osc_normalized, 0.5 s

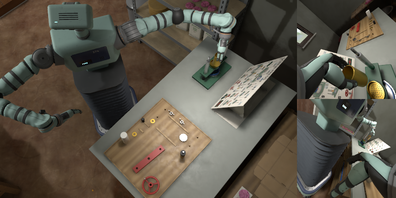R 311 -199 177, -27 0 -96, -25 97 7, 81, tips 13 -10 103, 18 89 104, 3 90 105. L 230 698 232, 0 0 -100, -91 41 0, 41, tips 13 -12 105, 18 -65 105, 3 -65 105. Base. Camera 976 129 1447, -44 8 -89, 28 96 -6

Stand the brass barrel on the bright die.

[0.000, 0.000, 0.000, 0.000, 0.000, 0.000, -1.00, 0.000, 0.000, 0.000, 0.000, 0.000, 0.000, 0.000, 0.000, 0.000, -0.175, 0.057, -0.207, -0.006, -0.002, 0.038, 0.35, 0.000, 0.000, 0.000, 0.000, 0.000, 0.000, 0.000, 0.000, 0.000, 0.000, 0.000, 0.000]
